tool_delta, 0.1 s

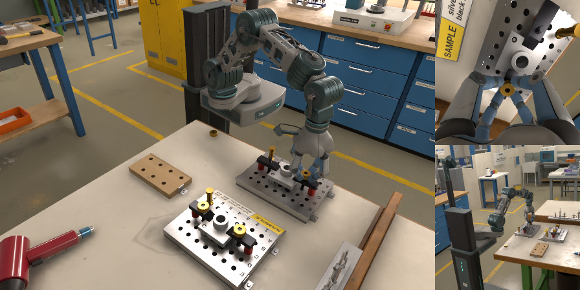R 262 608 681, 1 100 0, 85 -1 52, 25, tips 0 -22 157, 22 0 156, 0 22 157, -22 0 156. Base. Camera 703, 0 60 80, 100 0 0

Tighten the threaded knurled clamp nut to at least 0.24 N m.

R500500499500500561485t500511494i484500492m500482491r516500492 B500500500
